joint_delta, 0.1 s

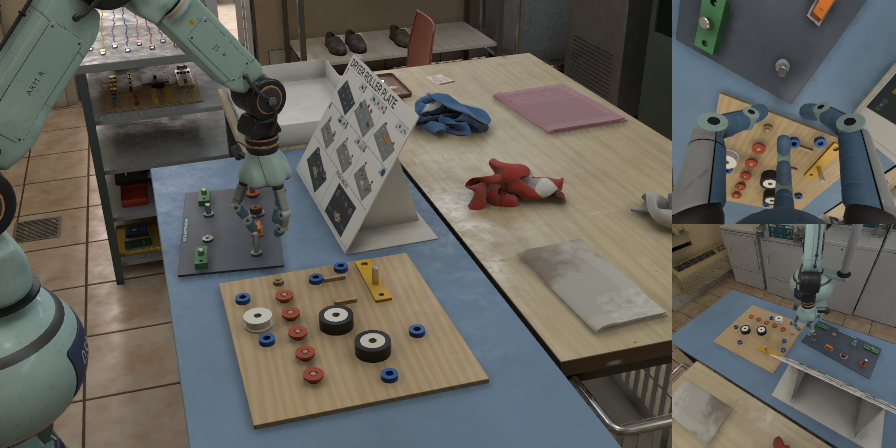R joints -20 32 106 -1 39 27, 456 171 955, 0 1 -100, 99 -11 -1, 42, tips 0 -29 146, 25 15 147, -25 14 147. Torso joints 321. Base. Camera 260 -1212 1685, 20 86 -47, 97 -25 -4

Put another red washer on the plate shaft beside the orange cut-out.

R557486535499479443501t500500500i500500500m501500500 B500500500
